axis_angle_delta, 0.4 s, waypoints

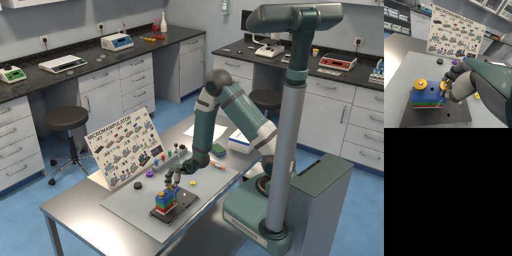R 512 119 135, 10 35 -93, 97 -25 0, 19, tips 11 30 124, 25 63 125, 6 64 125. Base. Camera -472 874 1125, 65 -58 -49, -67 -74 0

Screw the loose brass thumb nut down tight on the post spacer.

position: 0.0 0.0 0.0; rotation: -0.29 0.26 -0.92 0.3; gripper: 3.8; thumb: 0.4 -1.0 0.0; index: -0.1 0.9 0.0; middle: 0.0 1.0 0.0
base: 0.0 0.0 0.0
